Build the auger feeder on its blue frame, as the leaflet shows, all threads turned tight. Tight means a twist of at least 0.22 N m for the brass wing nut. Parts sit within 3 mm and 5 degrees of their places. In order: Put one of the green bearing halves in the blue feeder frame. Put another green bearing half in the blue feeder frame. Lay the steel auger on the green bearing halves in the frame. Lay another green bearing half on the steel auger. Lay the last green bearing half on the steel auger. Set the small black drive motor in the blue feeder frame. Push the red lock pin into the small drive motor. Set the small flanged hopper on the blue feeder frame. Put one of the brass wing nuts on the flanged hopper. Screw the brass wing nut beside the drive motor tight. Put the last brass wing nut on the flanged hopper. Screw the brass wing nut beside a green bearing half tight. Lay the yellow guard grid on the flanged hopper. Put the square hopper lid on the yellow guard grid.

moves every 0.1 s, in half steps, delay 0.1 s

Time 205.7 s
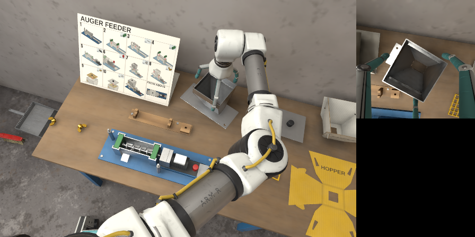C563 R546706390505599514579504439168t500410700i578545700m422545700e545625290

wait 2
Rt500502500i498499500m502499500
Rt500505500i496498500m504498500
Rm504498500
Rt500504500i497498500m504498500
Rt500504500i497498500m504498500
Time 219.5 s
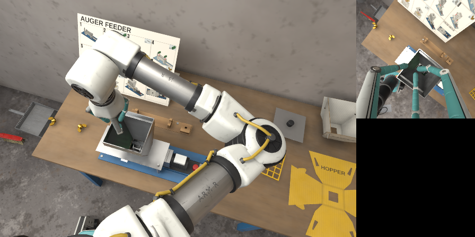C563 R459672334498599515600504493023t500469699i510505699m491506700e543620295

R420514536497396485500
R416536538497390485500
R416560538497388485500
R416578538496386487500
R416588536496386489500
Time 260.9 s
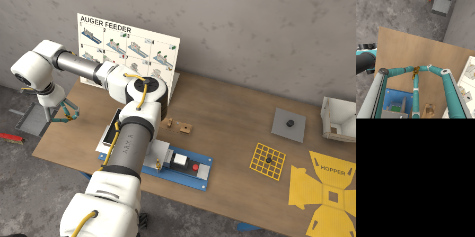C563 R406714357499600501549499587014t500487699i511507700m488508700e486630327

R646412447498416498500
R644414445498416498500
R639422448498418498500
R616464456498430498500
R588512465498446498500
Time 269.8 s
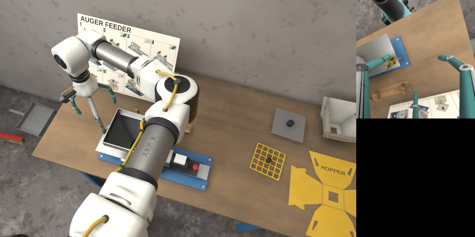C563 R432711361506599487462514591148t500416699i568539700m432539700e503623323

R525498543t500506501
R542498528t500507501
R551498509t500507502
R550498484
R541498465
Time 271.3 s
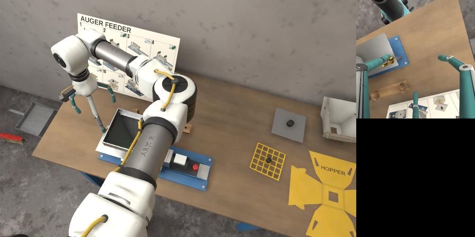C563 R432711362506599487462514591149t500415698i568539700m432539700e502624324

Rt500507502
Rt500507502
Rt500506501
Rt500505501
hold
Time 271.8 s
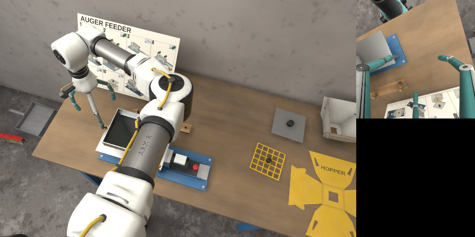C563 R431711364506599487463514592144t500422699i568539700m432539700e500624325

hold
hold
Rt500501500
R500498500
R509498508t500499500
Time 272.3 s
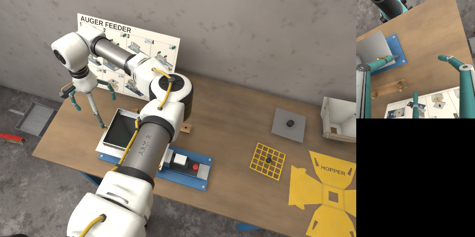C563 R431711364506599487463514592143t500424700i568539700m432539700e500624324

R521498518t500499500
R535498520
R546498514
R548498494t500499500
R543498473t500499499
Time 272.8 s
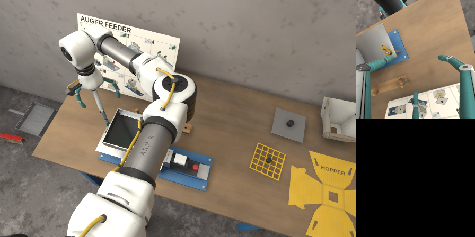C563 R437711367506599487463514592143t500423700i568539700m432539700e502623324

R526498456t500498499
R506498446t500497499
R483498448t500495499
R465498457t500494499
R451498477t500494499
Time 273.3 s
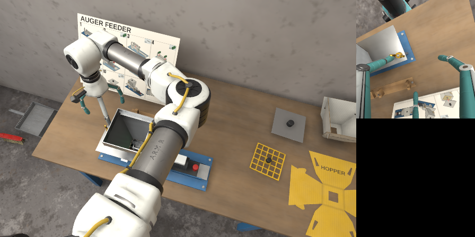C563 R440711360506599488462514592143t500424699i568539700m432539700e509623321

R443498498
R449498521
R463498538
R485498548t500503501
R508498548t500505502
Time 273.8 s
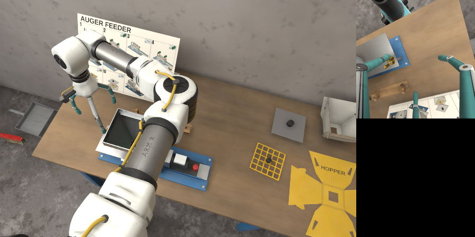C563 R432712362506599487462514591149t500415698i568539700m432539700e502624324

R530496538t500507502
R544498524t500509502
R553498501t500507501
R550498481t500504501
R536498460t500501500
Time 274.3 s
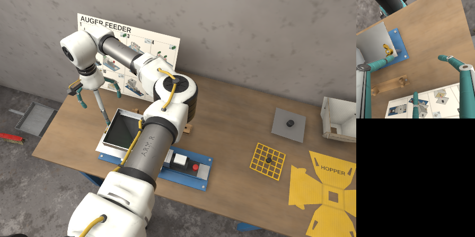C563 R438711367505599487463514592142t500425700i568539700m432539700e503623324

R515498448t500498500
R491500448t500496499
R470500454t500494499
R454498471t500493499
R446498492t500493499
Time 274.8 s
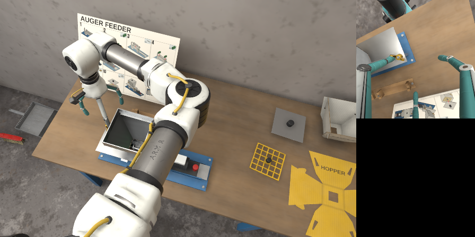C563 R439712359506599487462514592142t500426700i568539700m432539700e509623321

R452498510t500495499
R462496522
R475492524t500501500
R486486522t500504500
R491476515t500505501
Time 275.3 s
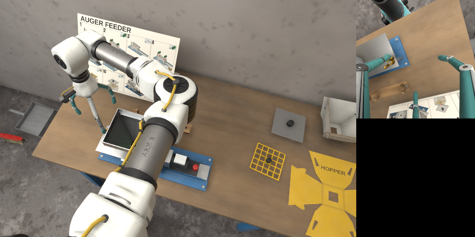C563 R432712361506599487462514591148t500416699i568539700m432539700e502624324

R495464507t500506501
R497456504t500507501
R498454502t500507501
R498464500t500501500
Rt500498500
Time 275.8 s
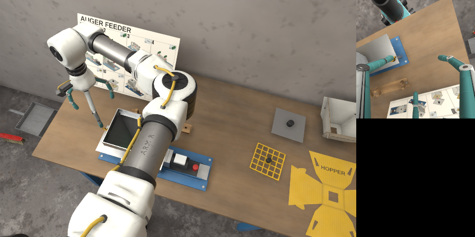C563 R431705363505599487462514592143t500424699i568539700m432539700e502621324

hold
hold
hold
Rt500518501i485492501m514491501
Rt500529502i475486502m525486502
Rt500528501i475486502m525486502
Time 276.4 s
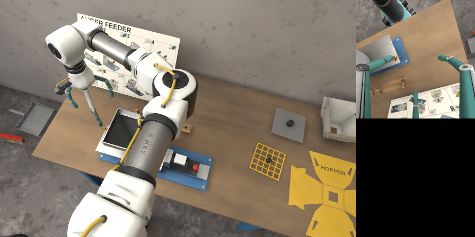C563 R431703363506599487462514592135t500427700i564537700m436537700e502620325

Rt500526499i476486499m524486499
Rt500523499i478487499m522487499
Rt500520499i480488498m520488498
Rt500515499i487492499m514492499
Rm507496499
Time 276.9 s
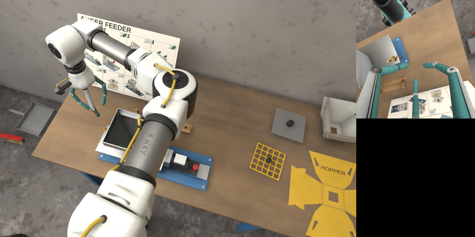C563 R431703363506599487462514592044t500472700i524514700m476514700e502620325

hold
hold
hold
R504496487503512494500
R510496477504526489500
R517498462507542483500
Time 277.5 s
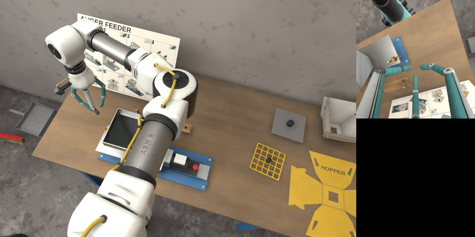C563 R432703362506599488465514593028t500480699i518510700m482510699e502620325

R520498455510554477500
R523498449512562476500
R526498448515566474500
R526498446517566475500
R526498448517564475500
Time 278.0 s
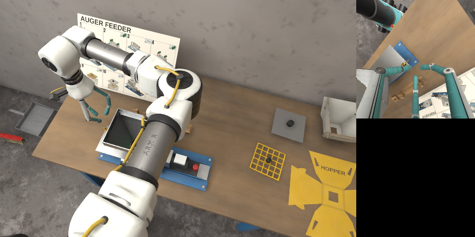C563 R437703354517598491504509600028t500480699i518510700m482510699e504619324

R522498455516554478500
R517498464513544484500
R510502475508528489500
R505506485
R501512492
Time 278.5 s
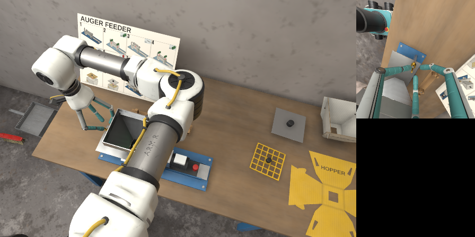C563 R442703347526596493535498594028t500480699i518510700m482510699e506619323

R499514496
R498520498
R498524498500502500500
R498524500502506498500
R500522500504516499500
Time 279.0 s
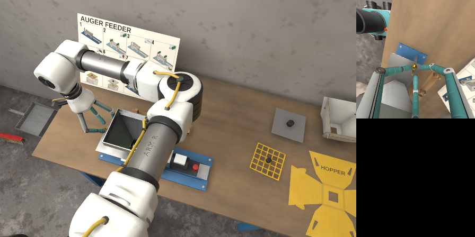C563 R442707346527596492537497593028t500480699i518510700m482510699e505621323

R502514500511540496500
R504508501519564495500
R504500501523584494500
R506498501526592492500
R506496499526596492500
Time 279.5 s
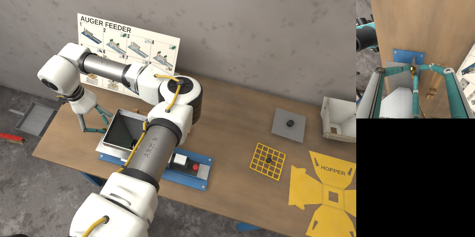C563 R443710347527596492566488574028t500480699i518510700m483511699e505623323

R506496499528598491500t500501500m499497500
R507496497528598491500t500502501m498496501
R507496497528598491500t500504500m497494501
R505498497526590492500t500506500m495492501
R503498496523580494500t500507498m493491500
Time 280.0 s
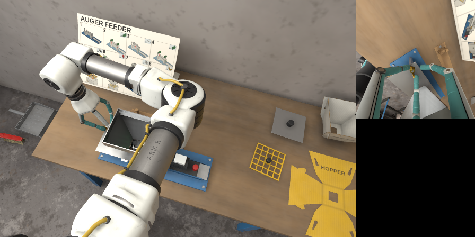C563 R444709346527596492595475516029t500478701i518510700m485512700e507626321

R503498496519568495500t500509497m491489499
R503498496517560495500
R502498498513550494500
R500498498513542496500t500504499m495496501
R500498498511534496500t500506498m492494501
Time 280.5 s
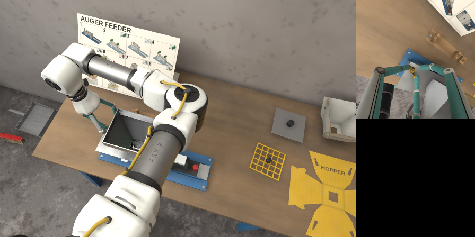C563 R445709346526596492592472472029t500477700i518510700m486513699e508627320

R500498500509526497500t500509497m487491501
Rt500512496m482488501
Rt500515496m479490502
R502498502502506498500t500518495m477491502
hold
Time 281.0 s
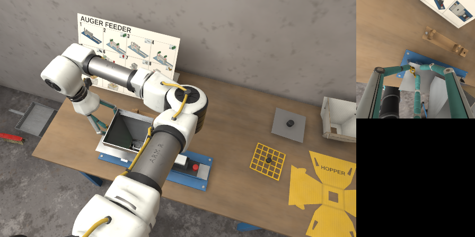C563 R445709345526596492588473460029t500478700i518510700m488514699e508628320

hold
R502498500
R502498500500500500500
R502498502496480501500
R499498504489458502500
R499492504487446504500
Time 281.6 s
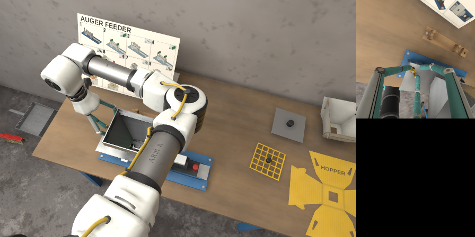C563 R445709346526596491588473462029t500480699i518510700m486515699e508628320

R498482502487446504500
R498468500489462502500
R498454498
R500450500t500495502m516501498
R502452500t500487504m517504499
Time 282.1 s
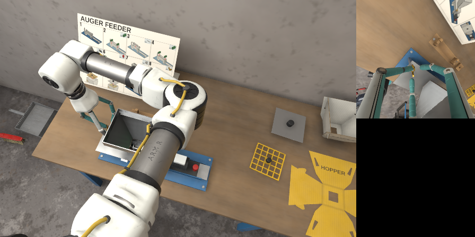C563 R444706346526596492596473492032t500487697i518510700m466505701e508625321

R500466498500498500500t500487503m512503499
R498478498t500499500
Rt500504499
hold
hold
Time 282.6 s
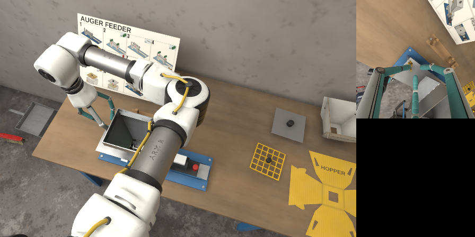C563 R445700346527596492596473493029t500478700i518510700m483510700e509622321

hold
hold
R498474498t500499500i501500500m499501500e503472505
R498446498e509444508
R507404497e515406509
R519376493502502500500e524380502
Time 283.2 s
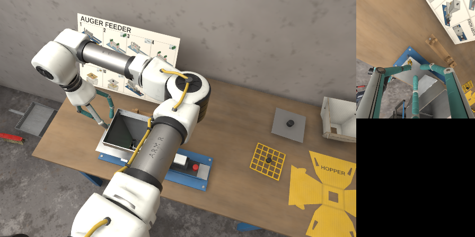C563 R445696347527596492596473494030t500479700i519510700m482510700e509619322

R551366489502506498500e552382483
R582376484504510499500
R620408479507514497500
R647444475509518497500e623442414
R663472472509520496500e632462398
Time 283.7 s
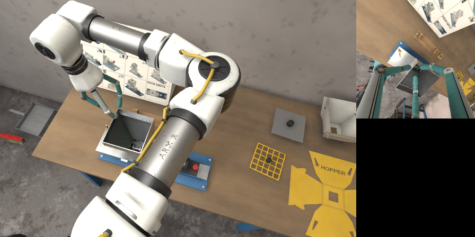C563 R459673345527596494595473488030t500479700i519510700m482510700e519599318

R668488471509520496500e628478387
R668502469509518496500e622498378
R668514471509518497500e613508370
R664532470509518497500
R660548472511518498500
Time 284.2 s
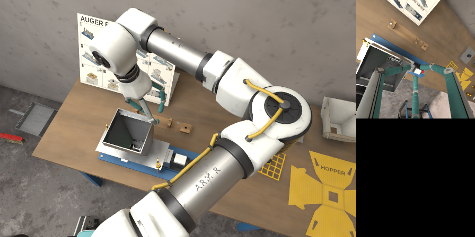C563 R492673340528596497592472474030t500479700i519510700m482510700e544595297

R658562471511518496500
R655566473511518496500
R655568473509518496500
R655568473511518496500
R657570473511518498500
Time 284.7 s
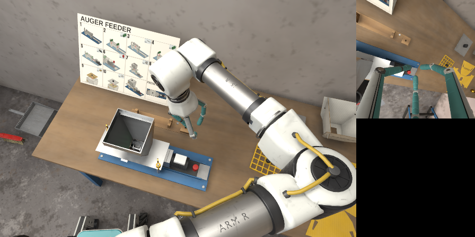C563 R524685335529596499588473461030t500479700i519510700m482510700e559600271

R657568473511518498500
R657568473511516498500
R657568473511516498500
R657568473511516498500
R657568473511518498500
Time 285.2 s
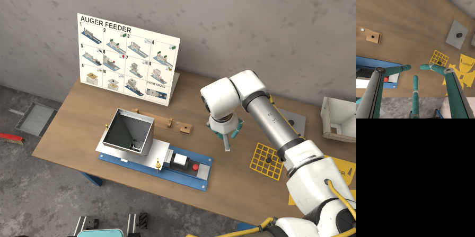C563 R555700331529596502582476449030t500479700i519510700m482510700e565603251

R658568471511518498500
R657568473511518498500
R651566474513516498500
R641560474511514498500
R618548478511512498500
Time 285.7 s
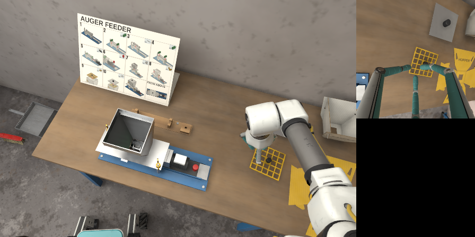C563 R586714326530595505575479438030t500479700i519510700m482510700e566604243

R588536483509510497500
R553520489
hold
hold
hold
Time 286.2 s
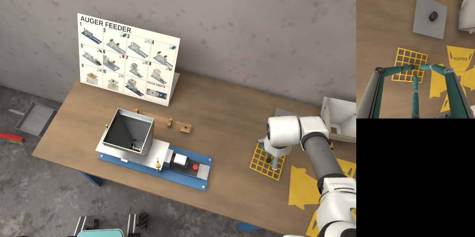C563 R600720324531595507572481433030t500479700i519510700m482510700e566604242

hold
hold
hold
R494496497
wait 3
R496512499
R496530499
R496548499
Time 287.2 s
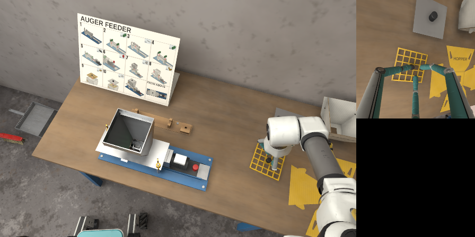C563 R600720324532595507572481433030t500479700i519510700m482510700e566604242

R496554497
R496548497
R496538497
R496522497
R496512497
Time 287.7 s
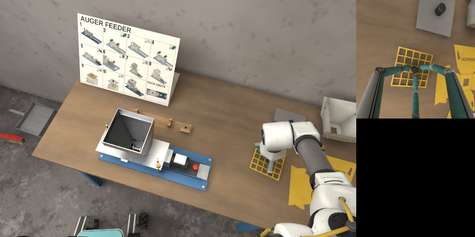C563 R600730324532595507572481433030t500479700i519510700m482510700e565606248

hold
hold
hold
Rt500506500i495498500m505497500
hold
Rt500506500i495498500
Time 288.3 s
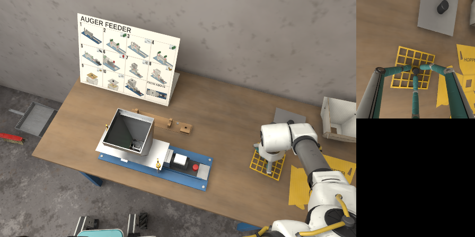C563 R600732324532595507572481433027t500480700i518510700m483510700e565607249

Rt500506500i495497500m505497500
Rt500501500i495497500
Rt500503499i498498499m502499499
Rt500507497i492495496m507496496
Rt500511496i487493494m512493495
Rt500512496i485491494m514492495
hold
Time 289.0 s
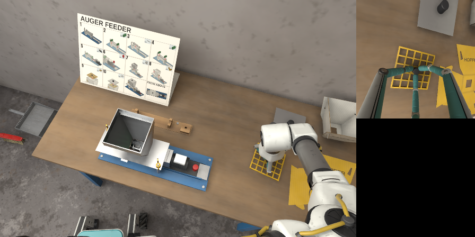C563 R600732324532595507572481433016t500487699i513508700m487507699e565607249

hold
hold
R494472497500498500500
R484450497500496502500
R453426500497484504500
R419418500495470505500
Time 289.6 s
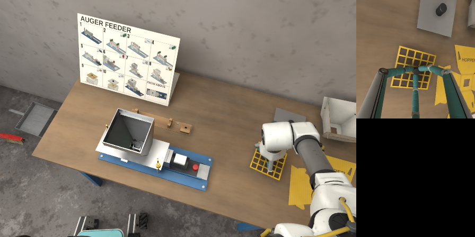C563 R599728324531595507573481434015t500487699i512508699m488507699e565606247

R386412502493458505500
R367410503493452507500
R359410503493448507500
R355410502495446507500
R355412502495444507500
